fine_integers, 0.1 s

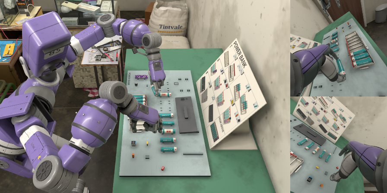R 509 -225 161, 0 -1 -100, 100 0 0, 51, tips 15 2 124, 15 92 126, 6 44 75, -10 41 66. L 542 106 69, -1 6 -100, -28 96 6, 39, tips 15 -11 124, 15 -86 125, 7 -45 63, -10 -42 57. Base. Camera 509 -857 911, -1 73 -68, 100 0 -1
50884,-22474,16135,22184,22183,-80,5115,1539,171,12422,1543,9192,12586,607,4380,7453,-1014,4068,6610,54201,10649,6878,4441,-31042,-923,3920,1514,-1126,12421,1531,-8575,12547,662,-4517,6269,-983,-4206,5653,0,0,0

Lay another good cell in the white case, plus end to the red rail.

50889,-22486,16129,22188,22188,-82,5113,1529,196,12485,1547,9213,12584,608,4385,7460,-1013,4083,6622,52714,9091,6836,-1216,-31374,-1210,2389,1600,-2563,12260,1615,-7171,12473,662,-4520,6257,-983,-4290,5569,0,17,1
